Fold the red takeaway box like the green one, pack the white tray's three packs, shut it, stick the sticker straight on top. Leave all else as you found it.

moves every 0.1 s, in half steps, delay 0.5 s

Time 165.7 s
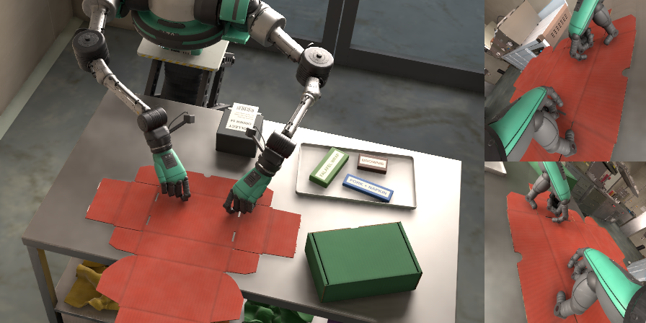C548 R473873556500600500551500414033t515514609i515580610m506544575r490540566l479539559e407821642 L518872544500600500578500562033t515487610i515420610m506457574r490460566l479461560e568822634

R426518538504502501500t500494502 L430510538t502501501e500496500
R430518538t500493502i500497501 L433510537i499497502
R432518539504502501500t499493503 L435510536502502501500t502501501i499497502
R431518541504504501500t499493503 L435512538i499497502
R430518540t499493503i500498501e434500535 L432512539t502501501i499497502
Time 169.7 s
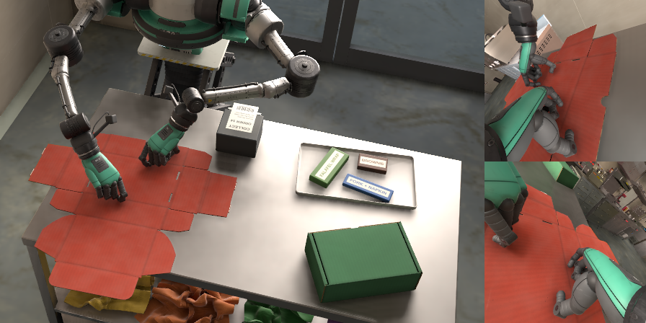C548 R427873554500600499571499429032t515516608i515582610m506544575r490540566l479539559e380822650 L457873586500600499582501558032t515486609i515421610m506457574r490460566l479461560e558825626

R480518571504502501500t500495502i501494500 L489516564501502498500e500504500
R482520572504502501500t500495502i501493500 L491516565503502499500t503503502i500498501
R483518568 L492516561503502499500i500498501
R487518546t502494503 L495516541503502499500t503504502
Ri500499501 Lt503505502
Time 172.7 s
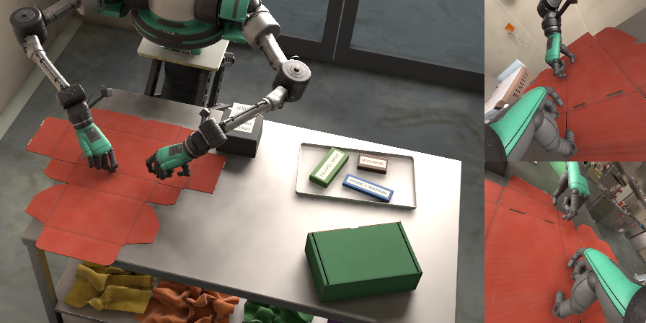C548 R419873579499600500566500425035t517513609i515581610m506544575r490540566l479539559e357820667 L467866561488599501599512496034t515487609i515420611m506457574r490460566l479461560e545826620

Rt500501502
hold
Ri500500502 L500504496
Rt501501503 L500506494
hold
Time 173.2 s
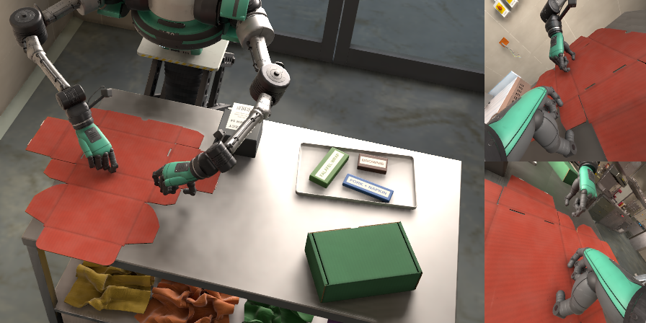C548 R419873579500600499566500425033t516514608i515580610m506544575r490540566l479539559e357820667 L470865551486599502598514484034t515487609i515420611m506457574r490460566l479461560e536824617

hold
Ri500501501 L499502497
hold
L498506495
Rt500500502i499502501 L492520493500502500500
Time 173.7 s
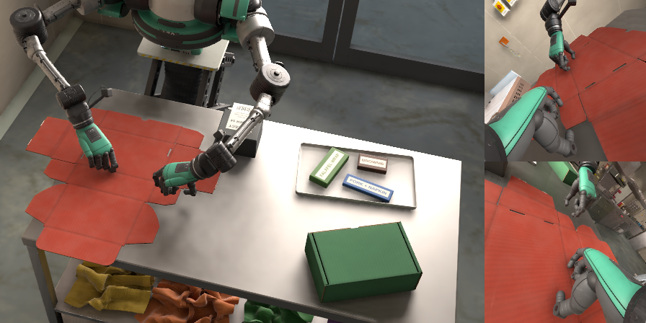C548 R419873579500600499566499425033t516514609i515579610m506544575r490540566l479539559e357820667 L470866550486599502598514484034t515487609i515420611m506457574r490460566l479461560e535824616

L486534491
L488538491
L494532493
L500520496
hold
Ri500502501
hold
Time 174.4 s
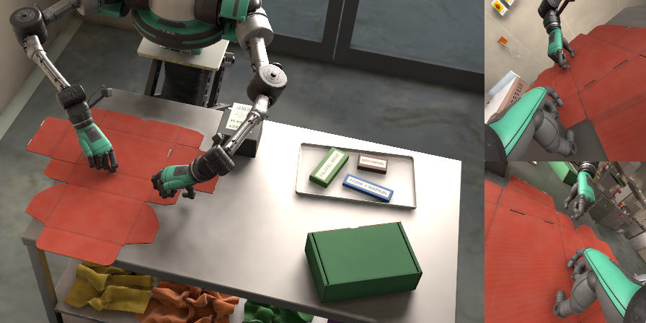C548 R419873579500600499566499425033t516514609i515579610m506544575r490540566l479539559e357820667 L468870550486599502598514483034t515487609i515420611m506457574r490460566l479461560e531826616

Ri500503501 L498508499
L491508501
Rt501499502 L482508502t501501502
L475510504
L477510504
L484510503
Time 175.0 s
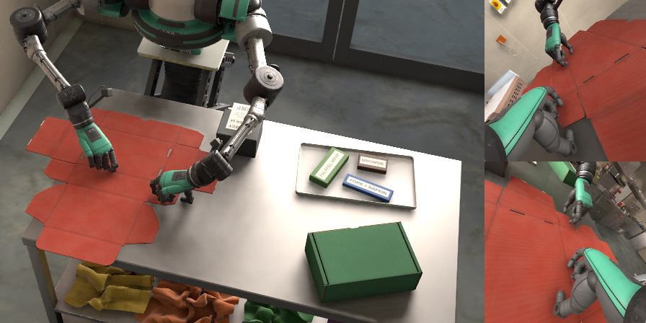C548 R419873579500600499566499425033t516514609i515580610m506544575r490540566l479539559e357820667 L468872549486599502598514483033t515486609i515420611m506457574r490460566l479461560e531827616

L489512500
Lt501498501
hold
hold
L489512500t501497500
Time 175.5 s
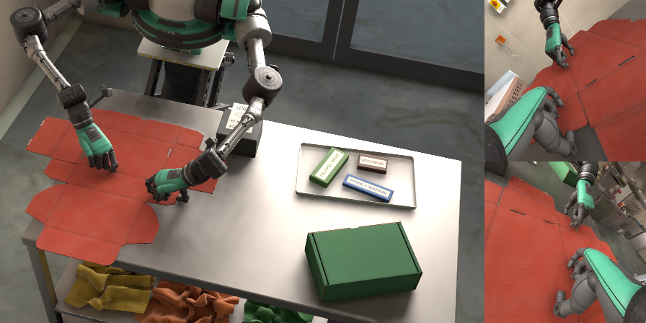C548 R420873579500600499566499425033t516514609i515580610m506544575r490540566l479539559e357820666 L465872550487599501598513483035t515488610i515420611m506457574r490460566l479461560e530827616

L487514501
R497524501 Lt501496500
Rt502499502i499503501 L489512502502502505500
L489502502506502517500t501495500
L491490501510502529500
L491482501511502534500t501494499
L491474501510500531500e503506503
Ri499504502 L486466503507500522500t501493498e506496500
L481460506504500508500t502492498
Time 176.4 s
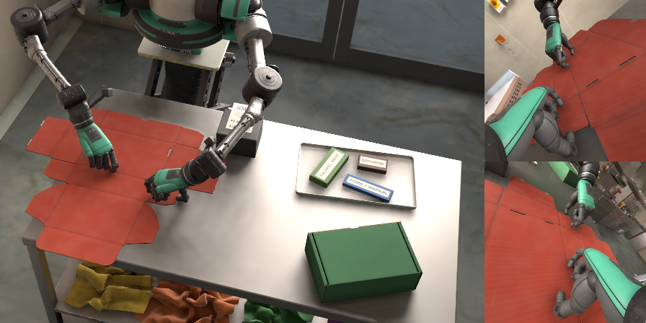C548 R420873579500600499566499425033t516513609i515580610m506544575r490540566l479539559e357821667 L465872550486599501597514483035t515489610i515420611m506457574r490460566l479461560e530827616

L472466507497502490500t502492497
Rt502500502 L465472508493502478500t503492497
L460480509492502469500t504493498
L458484510494500470500
Rt503500502 L446484512497494480500t504496500
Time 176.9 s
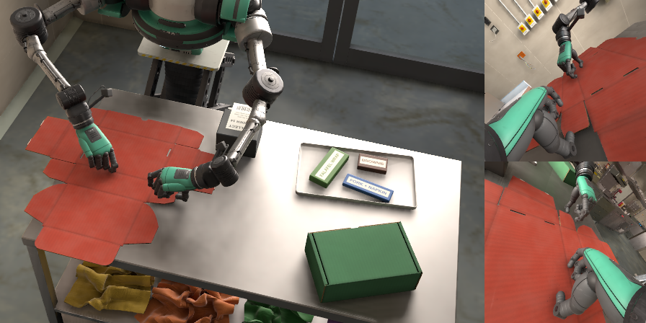C548 R419873579500600499566500425034t516513609i515580610m506544575r490540566l479539559e357820667 L464865550464593508592536485036t514489611i515420611m506457574r490460566l479461560e531828616

L436486512500486494500
L427496513501484503500t504497501
L427510513501482503500t504499502
L429526512501482503500t504502503e491510501
L436536510502482505500t503505503
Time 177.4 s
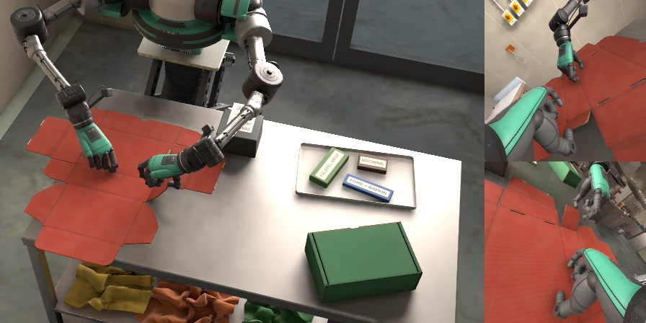C548 R419873579500600499567499425034t516513609i515580610m506544575r490540566l479539559e357820667 L458857552484599502597516483031t515484607i515420611m506457574r490460566l479461560e528821614

L446548508502484505500t502507504
Ri500503501 L450550507500486504500t500505502
L460558504499488502500t499504501
L474556501500492500500t498503500
L497514497501498498500
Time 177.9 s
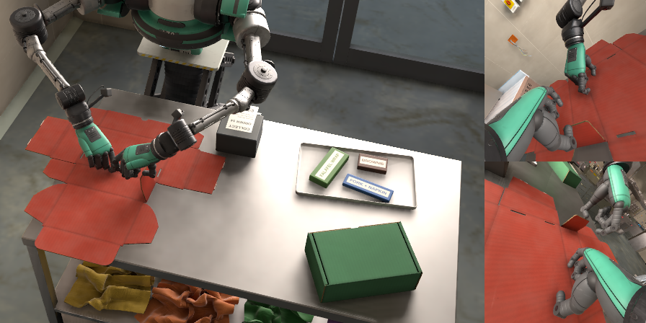C548 R419873579500600499567499426033t516514609i515581611m506544575r490540566l479539559e357820667 L441856555485599500599515497028t519481608i515420611m506457574r490460566l479461560e525822614

L517466494499504497500t498501499
Ri499503501 L541444488499508497500
L557454485501510498500t499500499e527472497
L569470481501510498500t499499500
L569484481501510496500t499498500
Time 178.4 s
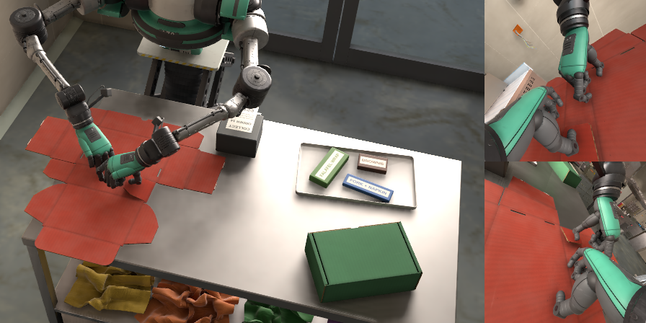C548 R419873579500600499567499425034t516513609i515581610m506544575r490540566l479539559e357820667 L431869557483599499598517507035t518488610i515420611m506457574r490460566l479461560e522827615

L545494487
Lt499499500
hold
hold
Ri499502501 L516484525501496496500
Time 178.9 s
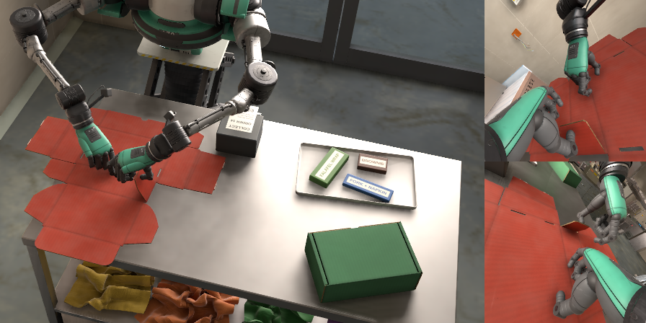C548 R419873579500600499567499426034t516513609i515581610m506544575r490540566l479539559e357820667 L444858554485599499599515500035t516488609i515420611m506457574r490460566l479461560e529821615

L532466557500490494500
L533464583500486494500
Rt502499503 L518480594500484494500e585484530
R499524502503500497500 L499500594501476496500e572486529
R499524502507500494500i499502502 L489512588500466500500e562490529
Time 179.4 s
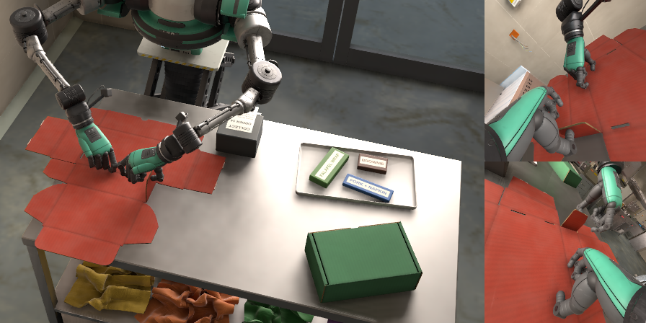C548 R419873579500600499567500426034t516513609i515581610m506544575r490540566l479539559e357820667 L448857554486599500599514499033t515487609i515420611m506457574r490460566l479461560e532821615

R499524502507500494500 L485520586501462503500e547494524
R499524502507500494500 L486518584501462503500
R499524502507500494500 L485520586501460503500
R499526502508500495500 L485518586501460503500
R499526502507500494500 L485518586501460503500
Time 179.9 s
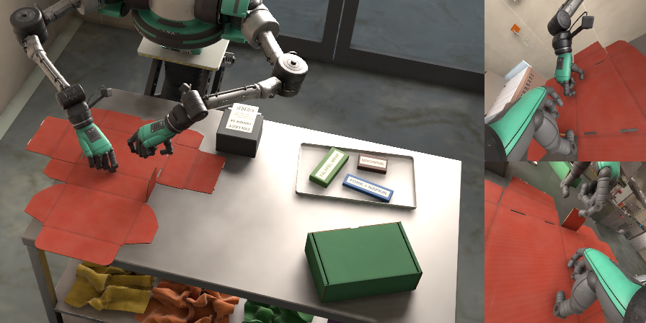C548 R419873579500600499567499426034t516513609i515581610m506544575r490540566l479539559e357820667 L453851573491600498599509512033t515487609i515420611m506457574r490460566l479461560e550818621

R499526502507500492500t502500502i499502500 L485518586499460502500
R499526502507500492500 L484520584499460502500
R501526503507500494500 L479522580499460504500
R501524503i500502500 L466524568500460504500e428518465
L453526562501460503500
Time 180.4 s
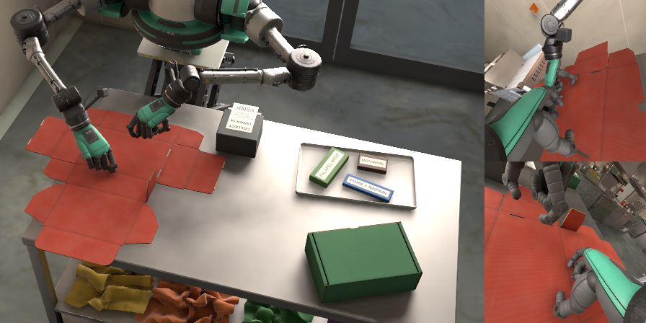C548 R419873579506600505567500426034t516513609i515580611m506544575r490540566l479539559e357822666 L449856598491599494588511547033t515487609i515420611m506457574r490460566l479461560e559818626

L440526552499460502500
L436528545499462502500
Ri500501501 L456520526499476502500
L484508509500490500500
Ri499500501 L501502498
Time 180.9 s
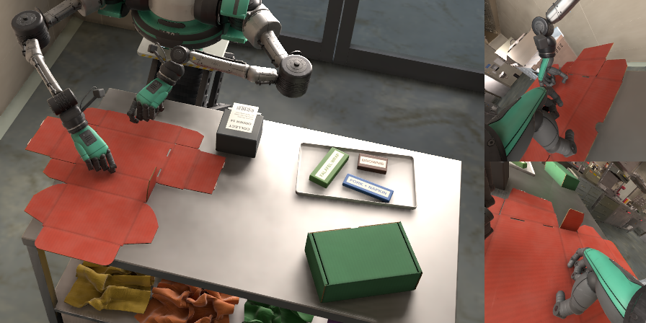C548 R419873579510599508567500426034t516513609i515581610m506544575r490540566l479539559e358823666 L444862618492599490566513574033t515487609i515420611m506457574r490460566l479461560e545822619

hold
hold
hold
L499500497
hold
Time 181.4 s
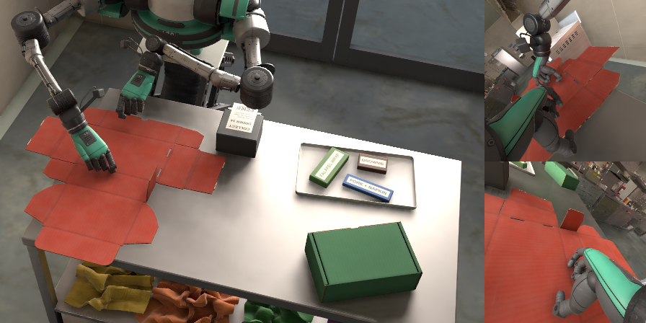C548 R419873579510599508567500426034t517513609i515581611m506544575r490540566l479539559e358823666 L434866626493599487548514586033t515487609i515420611m506457574r490460566l479461560e526827615

Ri499500500
hold
Ri500499500
hold
L503510499
L504526500
Rt501500502 L506536500
L503534497e507508503
L501524496
L499512497
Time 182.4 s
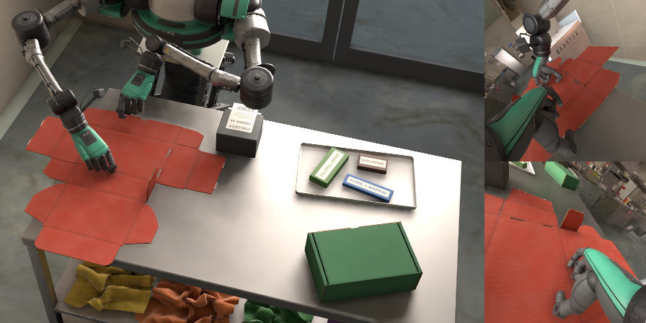C548 R419873579510599508567500426034t517513609i515581610m506544575r490540566l479539559e358823665 L434866626493599487549514586033t515487609i515420611m506457574r490460566l479461560e526827615

L501506498
hold
Ri500498500 Lt501501501
L499506491
Rt501501503 L496506482t501502501
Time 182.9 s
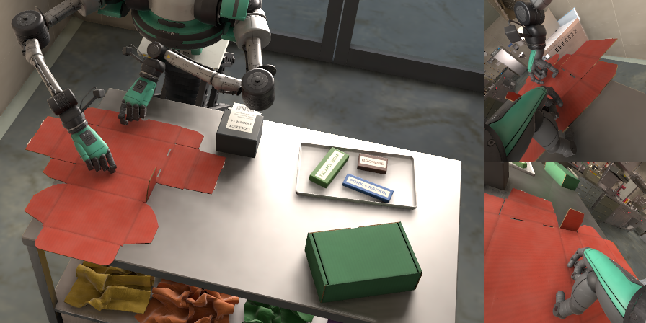C548 R419873579510599508567500426034t516513609i515581610m506544575r490540566l479539559e358823666 L435873627493599487549514586032t515486609i515420611m506457574r490460566l479461560e527829616

L495508474
L493508472t500502501
R501524503 L496508477
hold
Ri500501500 L499510487
Lt499498502
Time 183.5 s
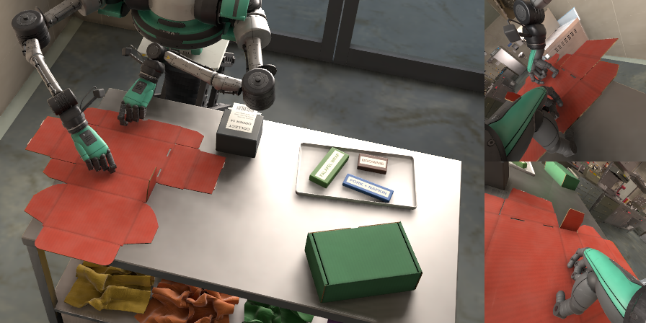C548 R419873579510599508567500426033t516513609i515579610m506544575r490540566l479539559e358823666 L434873625493599488549514586033t516486609i515420611m506457574r490460566l479461560e528829616

hold
Rt502499502 L499510487t498497502
L497512484t498497501
L497512484t498496501
Rt503499503 L497512484t498495500
L497506484490500503500
L499496487476500506500t498494500
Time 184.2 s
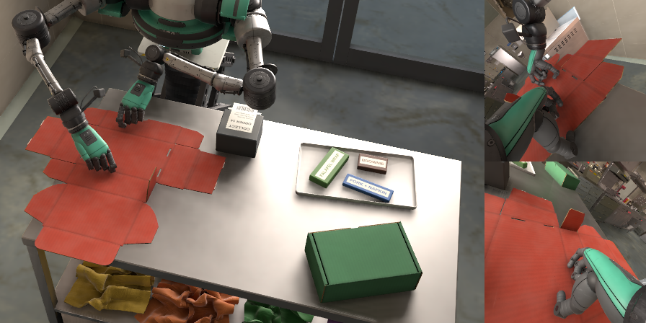C548 R419873580509599508567500426032t515514609i515580610m506544575r490540566l479539559e358823666 L434872623494599488549513586036t516489610i515420611m506457574r490460566l479461560e528829616

L500486489466500511500
Rt503498503 L498476493466500511500t498493499e489490496
Ri499501501 L497470490473500509500t498492498e489484496
Rt503497503 L496470488t498491497e493482497
L496470483
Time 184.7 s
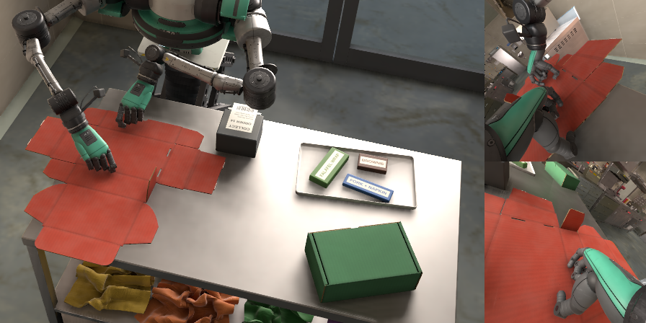C548 R419873579510599508567500426032t515515608i515580610m506544575r490540566l479539559e358823666 L433872623493599485549516586036t516490610i515420611m506457574r490460566l479461560e528829616

Rt504496503 L493468478497498501500t499491496
Rt504495503 L493466472t499491496
L490466469t500491496
Rt504494503i500499500 L493474472
Rt504494503 L494486481t501494498
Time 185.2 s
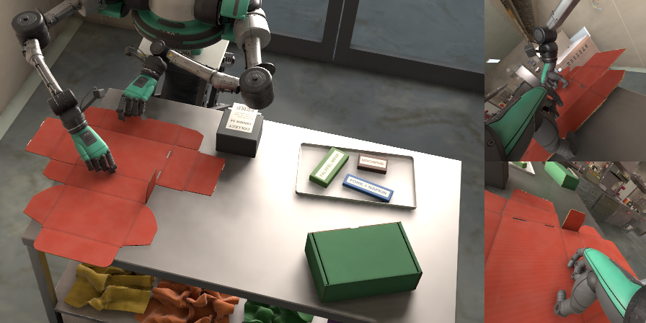C548 R419873579510599508567499426031t515516608i515581610m506544575r490540566l479539559e358823665 L433866622487593466548536580036t516489611i515420611m506457574r490460566l479461560e526826615

Rt504493503
Lt501496499
Rt504493503 L498500495
L501500503t500497500
Rt504492503 L504500517t501497500
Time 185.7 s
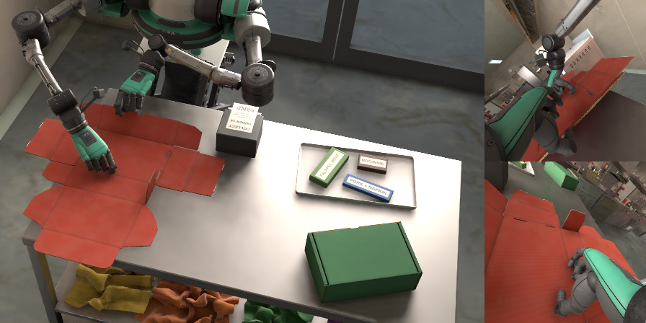C548 R419873579510599508567499426031t515516608i515581610m506544575r490540566l479539559e358823666 L432859618487593466547536580031t516485608i515420611m506457574r490460566l479461560e527823615

Rt503492503 L510504525505506498500t500498501
L516510519515516493500t499499501
L520518510523522489500t498503502e555490508
Rt503492503 L521520506526526488500t498504501
L526520503525524490500
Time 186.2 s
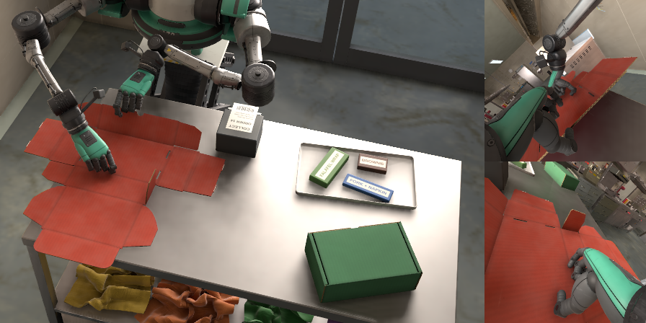C548 R419873579510599508567499426032t515515608i515580610m506544575r490540566l479539559e358823665 L432859618487593465547537580031t517484608i515420611m506457574r490460566l479461560e527824615

L539524498520518492500
Rt503492502 L545534489512510496500t500501500
R499524508503502499500i500501501 L540552483
L529550485
L514528490
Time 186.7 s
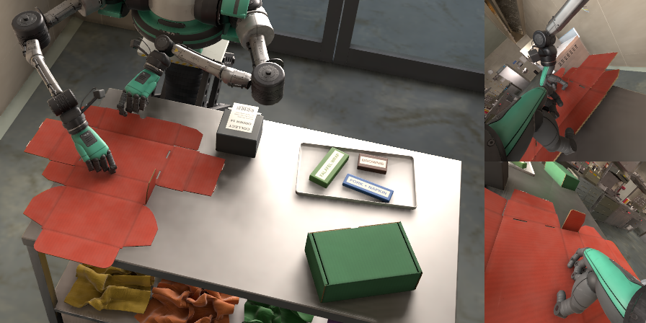C548 R420873579510599508567499426032t515514608i515580610m506544575r490540566l479539559e358823665 L437862622489598482561521576032t515485609i515420611m506457574r490460566l479461560e538822617

L501508496500502500500
Ri499502501
Rt503491502
Rt503491501
Rt503490501 L497496490
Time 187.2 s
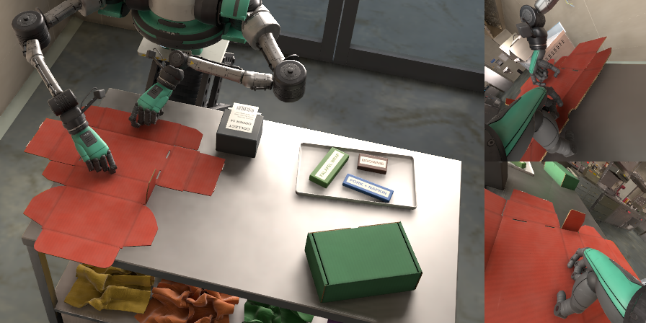C548 R420873579510599508567500425032t515514608i515579610m506544575r490540566l479539559e358822665 L446871621491599490566514573033t515486609i515420611m506457574r490460566l479461560e550825622

L493490478
L490480471
Rt503492500 L489470472e494476493
R498526510 L492462476
Rt502494501i500502500 L493460474
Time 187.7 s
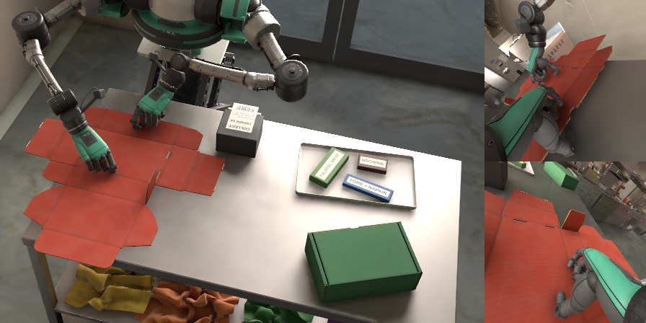C548 R420873579510599508567500425034t516512609i515580611m506544575r490540566l479539559e358822665 L446872620490599490567514573033t515486609i515420611m506457574r490460566l479461560e551825623

R500526511 L493462461500492500500
L495460440500478500500t499499499
R498526510 L500464421500468500500
R498526510i500500499 L504480410500464500500
Ri500499499 L505502408500462500500t497497499e474494488
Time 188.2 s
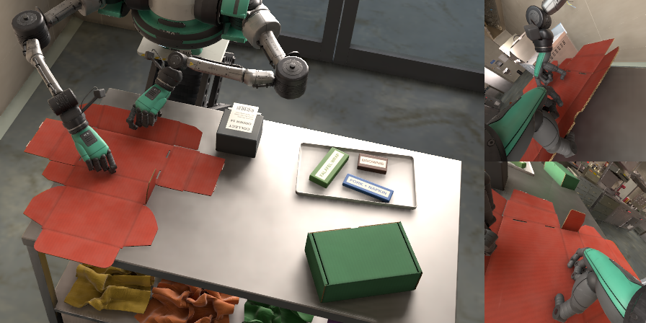C548 R420873579510599509567500425039t516508609i515581611m506544575r490540566l479539559e358822665 L444865614490599490567514573034t516488610i515420611m506457574r490460566l479461560e550821622

R498526510 L506520408501462498500t497497499
Ri500499500 L505530423501470498500
L501534447500484500500
L497532467t497498499
L495532474
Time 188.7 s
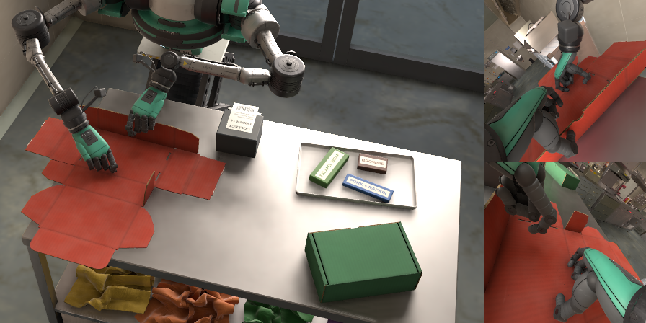C548 R420873580509599509567500426038t515509609i515582610m506544575r490540566l479539559e358822666 L444858596493599488547514587035t517488609i515420611m506457574r490460566l479461560e545818619

L496532477t498498500
L496528482
Lt500499502
Lt500500502
hold
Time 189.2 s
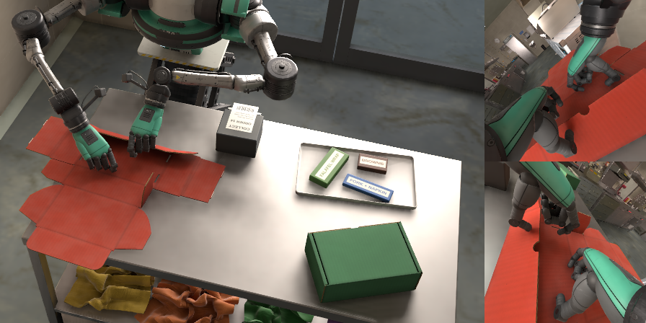C548 R420873580509599509567500426038t515509609i515581610m506544575r490540566l479539559e358822666 L444863585495599487535514593033t515486608i515420611m506457574r490460566l479461560e542820618

L500526487t500500503
L499530487t501500503
L499532485
hold
Lt502499504
hold
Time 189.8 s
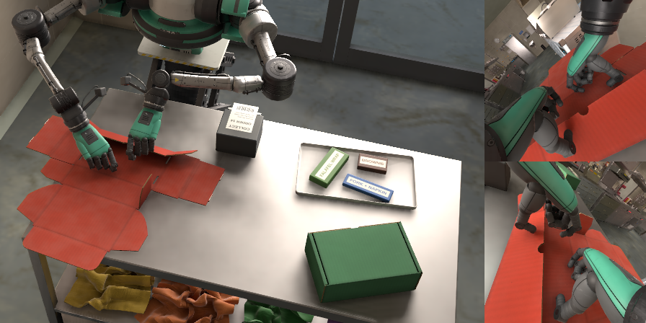C548 R420873581509599509567500426038t515509609i515581610m506544575r490540566l479539559e358822666 L444864584495599488535513593033t514486608i515420611m506457574r490460566l479461560e541821618

Lt503499504
hold
hold
Lt503499505
hold
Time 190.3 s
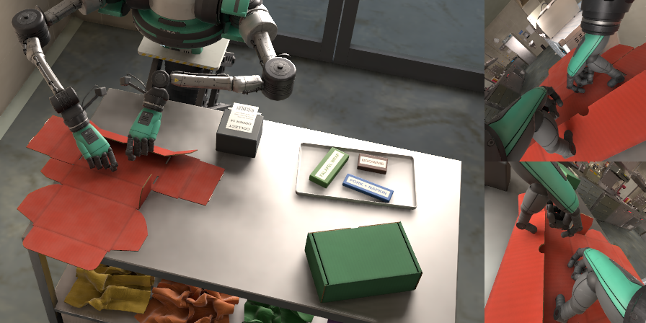C548 R420873581509599509567500425040t515507609i515581610m506544575r490540566l479539559e358822666 L444864583495599488535513593034t513487608i515420611m506457574r490460566l479461560e541821617

Lt504498505
hold
hold
hold
Lt505497505
Lt505496504
hold
hold
Lt505495504
hold
hold
Lt505495504
Lt505494504
hold
hold
Lt505494503
Lt505493503
L500534489
hold
L498534489t505493503
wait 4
Lt505493503
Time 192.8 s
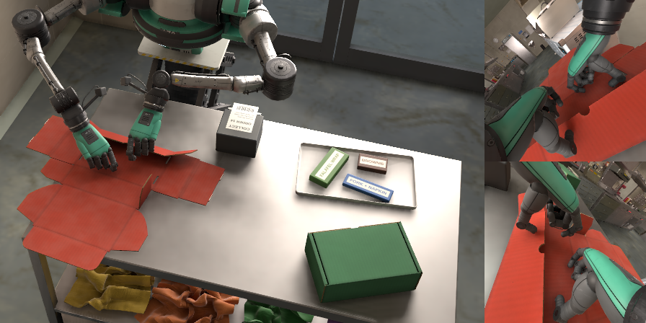C548 R420873581509599509567500426040t515507609i515581610m506544575r490540566l479539559e358822666 L444864583495599488535513593033t515487608i515420611m506457574r490460566l479461560e541821618

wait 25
Lt505492504
hold
Lt505492503
hold
L497530490498502499500
L498516506501514498500
L496498522501528496500
L495482537503536497500t505495503
Rt501497501 L493472547503538499500t504498502e527478508
L492472557505540498500t501501501
L492476561506540496500t500502500
L491482563506540496500t499503499
L493486559506540496500t497505499
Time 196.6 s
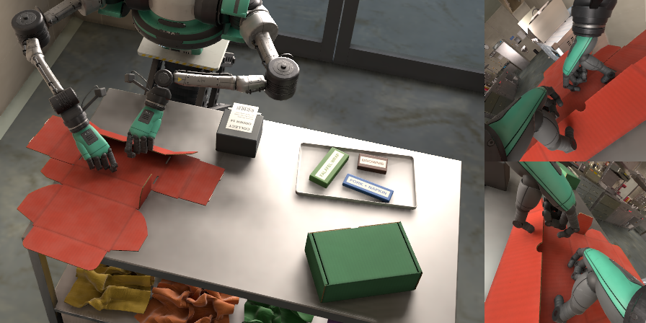C548 R420873580509599509567501425041t517506609i515581610m506544575r490540566l479539559e358822666 L444863586496599490547511588028t518481610i515420611m506457574r490460566l479461560e543820618

L491486548506540496500t496504499
L491484535504538495500t497501496i501503497
L492482527505538493500t499494496i501508497
L502482524505538493500t501490497i502511498
L541488511504530495500t501490499i501510500e539490521
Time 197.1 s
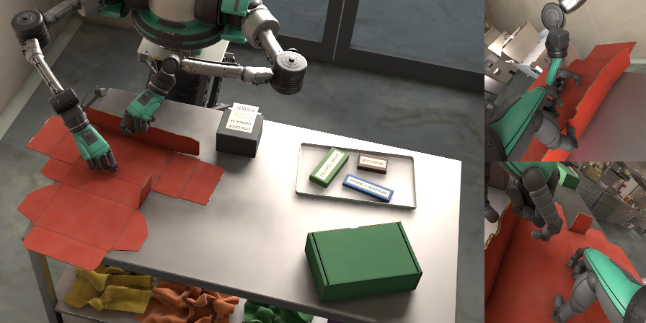C548 R420873580509599509567501425041t517506609i515581610m506544575r490540566l479539559e358822666 L442856603496600496576506564030t519483611i515420611m506457574r490460566l479461560e548815620

L584496499503520499500t501490500i501512500e581494547
L612498493502516501500i501511500
L616500492500516500500i501506499
L614500491501516498500t500496499i500504499
L612498491501516496500t500497499
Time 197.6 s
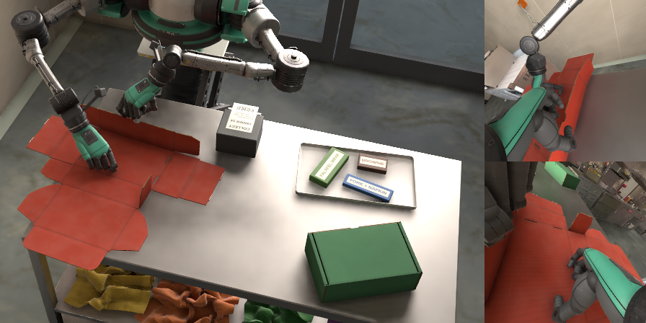C548 R420873580509599510567501425041t517506609i515581610m506544575r490540566l479539559e358822666 L444852610500600499593500537018t517477607i517430608m506457574r490460566l479461560e551813621

L614498491503516497500t500501498i501506498m500500499r500500499l500499499
L607500493503516499500t500501500i500501500m500499500r499500500l500499500
L570500494t500497500
L527502495501504498500t501493498i501504498m500500499r500500499l500500499
L501502496t500499500i500500501m500500501r501500500l500501500
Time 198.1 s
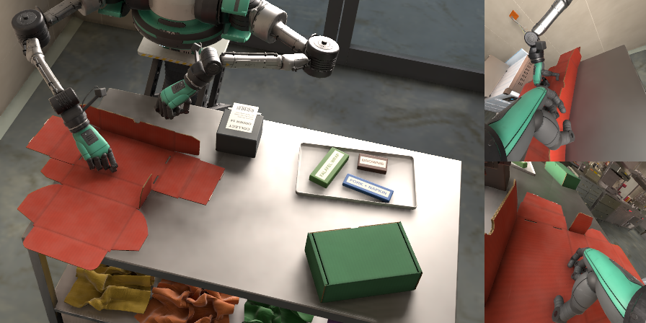C548 R420873580509599510567501425042t517505609i515581610m506544575r490540566l479539559e358822666 L472850609500600499597501524005t517468606i518440608m506457574r490460566l479461560e575813641

Lt500499500i500501500
R499520508 L498504495i499497502r500500501
R504500518495500502500 L502522484500504500500t500499501
R508478535492502505500 L502542471500510500500i500499500
R515474557488504508500 L504552467501514498500
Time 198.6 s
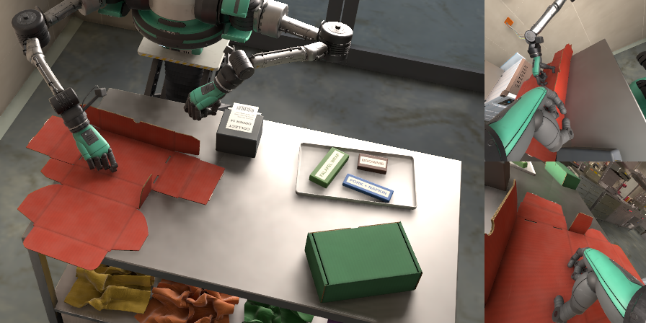C548 R420873580509599510567501425042t517505609i515581610m506544575r490540566l479539559e358822666 L487850608500600500599500516000t518464605i519444606m506457573r490460565l478461559e583812652

R521484576488504508500t499506500 L505548470501512498500
R525508582491504507500t498509500e467488543 L504532482500508500500
R523520570493502506500 L500512489
R512532543498502506500t499505499 L496502477
R505534515 L492500459e484500475
